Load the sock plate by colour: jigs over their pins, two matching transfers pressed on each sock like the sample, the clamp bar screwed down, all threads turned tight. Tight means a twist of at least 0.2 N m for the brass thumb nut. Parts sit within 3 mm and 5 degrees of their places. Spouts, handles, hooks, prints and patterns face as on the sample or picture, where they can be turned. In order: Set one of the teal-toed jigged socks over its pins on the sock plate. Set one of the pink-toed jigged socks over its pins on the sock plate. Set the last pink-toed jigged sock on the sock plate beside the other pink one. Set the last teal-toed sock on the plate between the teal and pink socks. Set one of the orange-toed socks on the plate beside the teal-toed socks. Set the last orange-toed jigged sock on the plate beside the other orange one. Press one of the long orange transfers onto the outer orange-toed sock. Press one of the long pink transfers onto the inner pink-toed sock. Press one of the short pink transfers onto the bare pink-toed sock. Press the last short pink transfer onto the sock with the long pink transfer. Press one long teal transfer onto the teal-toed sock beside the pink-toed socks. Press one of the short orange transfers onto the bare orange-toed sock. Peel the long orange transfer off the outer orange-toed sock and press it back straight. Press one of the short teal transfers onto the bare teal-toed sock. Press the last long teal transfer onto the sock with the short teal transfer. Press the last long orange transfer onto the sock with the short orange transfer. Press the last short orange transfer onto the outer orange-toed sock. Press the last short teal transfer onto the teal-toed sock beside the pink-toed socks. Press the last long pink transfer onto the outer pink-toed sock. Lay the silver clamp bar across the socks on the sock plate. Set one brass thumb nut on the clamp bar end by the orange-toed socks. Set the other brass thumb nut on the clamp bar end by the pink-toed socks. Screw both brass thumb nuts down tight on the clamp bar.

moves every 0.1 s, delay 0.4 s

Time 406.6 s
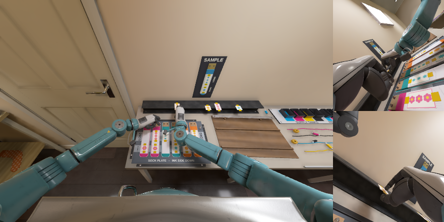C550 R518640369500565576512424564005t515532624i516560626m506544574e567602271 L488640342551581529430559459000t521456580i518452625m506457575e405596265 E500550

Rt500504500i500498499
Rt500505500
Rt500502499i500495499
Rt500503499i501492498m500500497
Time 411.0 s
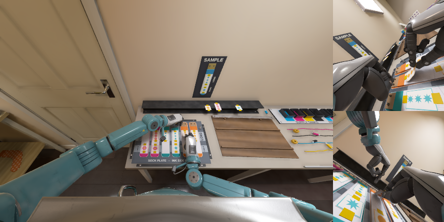C550 R529645324500564577511424564000t515539624i517550625m506545567e589607244 L521644343537590521422543455000t521456580i518452625m506457575e430596279 E500550

R500506498 Le505509486
R500504498
hold
hold
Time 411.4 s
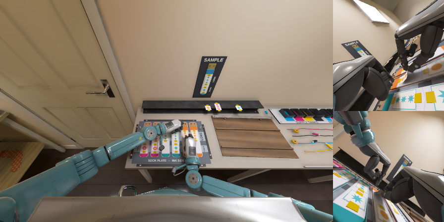C550 R529647323500564577512424564000t515539624i517550625m506545567e588607243 L522647337550582529429557459000t521456580i518452625m506457575e427600272 E500550

hold
L503501500
L506503500
L509505499
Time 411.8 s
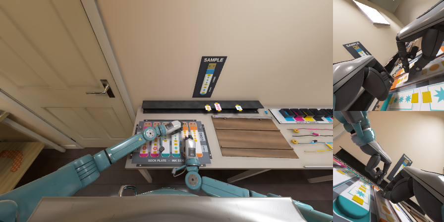C550 R529648322500564577511424564000t515539624i517550625m506545567e587608243 L522647337551581529430559460000t521456580i518452625m506457575e429603269 E500550

L511506499
L509507500
L506507500
L503508500
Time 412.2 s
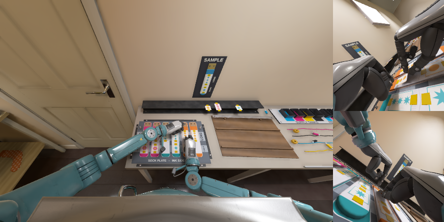C550 R529648322500564577511424564000t515539624i517550625m506545567e587608243 L524648337551581529430559460000t521456580i518452625m506457575e430603269 E500550

L500508499
L498508499
Rt500503500i501496499 L497509499
Rt500501500i500499500 L497509499500500500500
